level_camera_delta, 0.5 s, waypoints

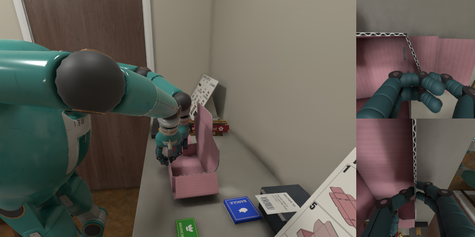R -45 378 604, -6 95 30, -98 0 -19, 0, tips 0 -8 144, 12 6 146, -12 5 145. L 8 401 714, -1 98 18, -8 -18 98, 0, tips 0 31 129, 12 24 91, -12 23 89. Base. Camera 425, -1 33 94, 100 2 0

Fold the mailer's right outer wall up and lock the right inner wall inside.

R501507500498500499500t500524486i500475486m500476486 L499510494500483502500t500500500i500498506m500498505 B500500500
